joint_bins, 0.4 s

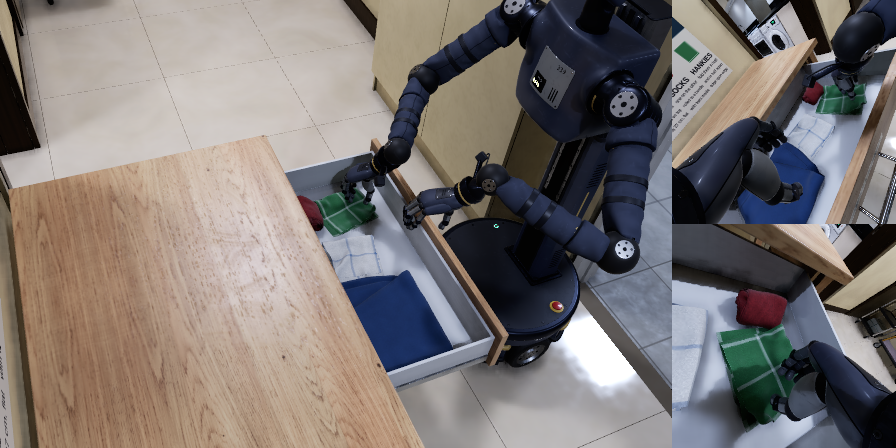R joints 41 19 -64 82 13 -90 94, 560 -125 689, -7 6 -100, 74 -66 -9, 29, tips 15 25 124, 21 69 125, 4 69 125, -12 70 122, -28 72 109. L joints 40 49 -48 118 46 -65 23, 513 151 864, 8 -4 -100, -84 53 -9, 65, tips 15 -7 124, 21 -86 125, 4 -86 125, -12 -86 122, -26 -83 111. Torso joints 651. Base. Camera 1206 1046 2046, -30 -60 -74, -92 38 6

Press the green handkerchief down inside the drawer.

124 124 126 119 124 136 130 79 128 128 128 128 128 128 128 128 128 128 128 128 128 128 128 128 128 128 128 128 128 128 171 128 128 128 128 128 128 128 128 128 128 128 128 128 128 128 128 128 128 128
